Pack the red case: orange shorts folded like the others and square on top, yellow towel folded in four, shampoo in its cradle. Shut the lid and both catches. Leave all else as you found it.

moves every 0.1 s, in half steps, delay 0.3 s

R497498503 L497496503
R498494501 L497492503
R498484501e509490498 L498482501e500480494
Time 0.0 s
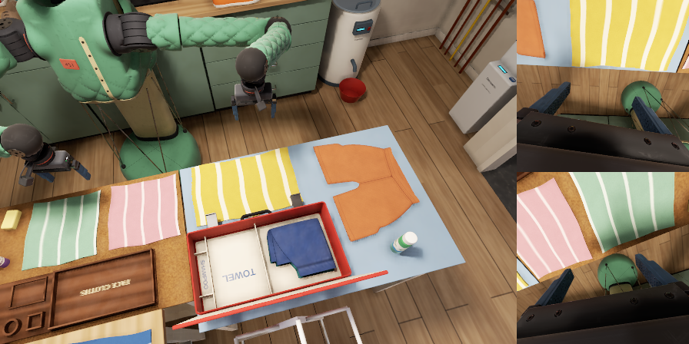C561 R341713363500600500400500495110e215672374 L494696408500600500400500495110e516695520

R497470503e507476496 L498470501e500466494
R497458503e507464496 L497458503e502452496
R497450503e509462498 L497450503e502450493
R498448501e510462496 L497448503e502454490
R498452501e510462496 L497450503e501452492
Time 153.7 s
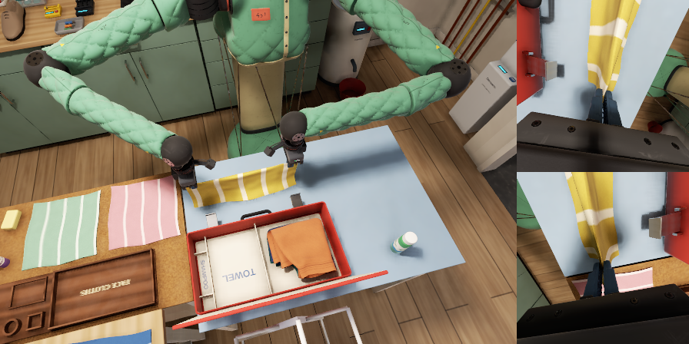C561 R440730362501600500522500402006e335657432 L524730381500600500478500598004e643667421

R504482486e511502482 L505482488
R504488486e513504481 L507488486
R505488482e514504480 L505490482
R507490481 L507492481
R509492476 L509492476
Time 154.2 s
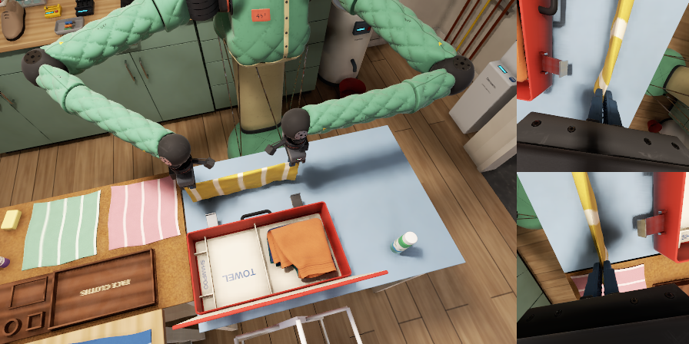C561 R440724359501600500522500402006e336655430 L525724378500600500478500598004e643664420

R507492475 L509494476
R506492476 L507494478
R507492478 L507494478
R505494482 L505494482
R504494486 L504494486
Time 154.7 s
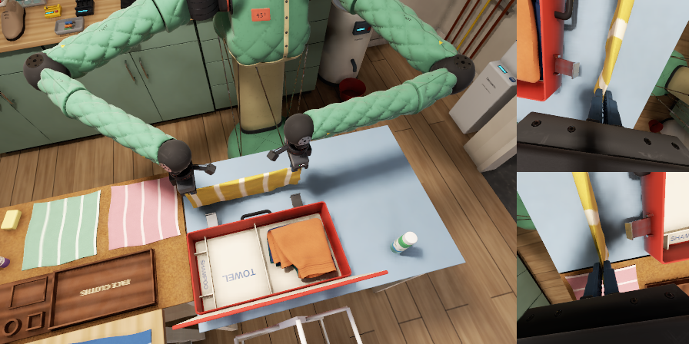C561 R442722352501600500522500402006e339655426 L526722371500600500478500598004e643663420

R502496493 L505496493
L503496500
hold
hold
hold
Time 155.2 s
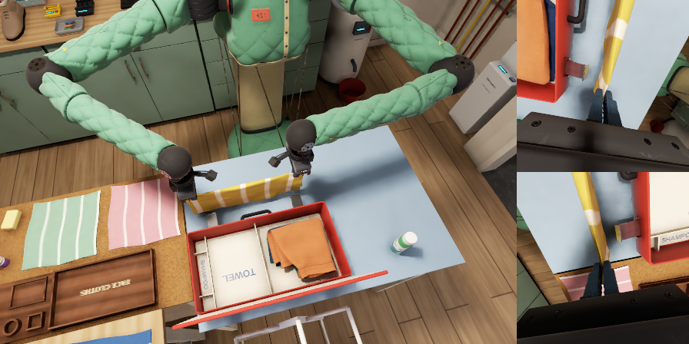C561 R443721347501600500522500402006e341656423 L527722366500600500478500598004e642662419

hold
hold
hold
hold
hold
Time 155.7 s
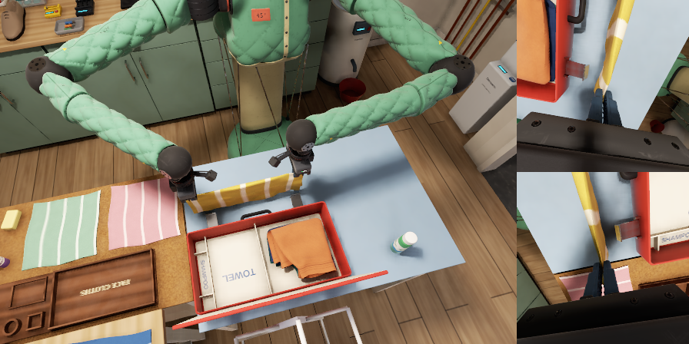C561 R443721347501600500522500402006e341656423 L527721366500600500478500598004e642662419

hold
hold
hold
hold
hold
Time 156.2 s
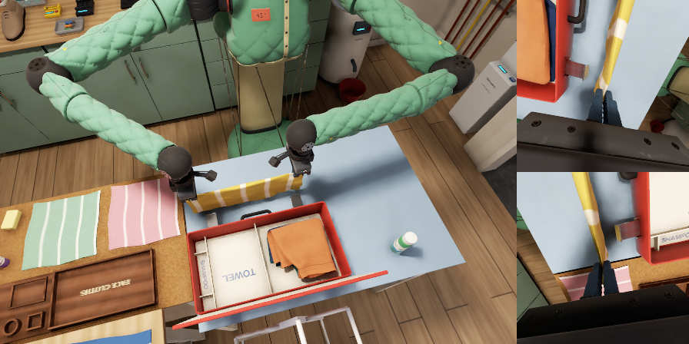C561 R443721347501600500522500402006e341656423 L527721366500600500478500598004e642662419

hold
hold
R503502500 L503504500
R503508497 L503510497
R503514495 L503516497
R502518496 L503518497
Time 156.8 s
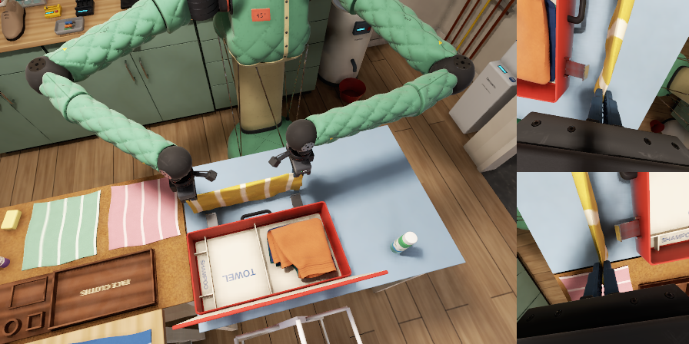C561 R443721347501600500522500402006e341656423 L527722366500600500478500598004e642662419

R502520499 L503520497e492510497
R503518500 L502520499
R503514503497500500500 L501516502497500500500
R499514508494500500500 L501514507494500500500
R498512513492500499500 L501512513493500498500
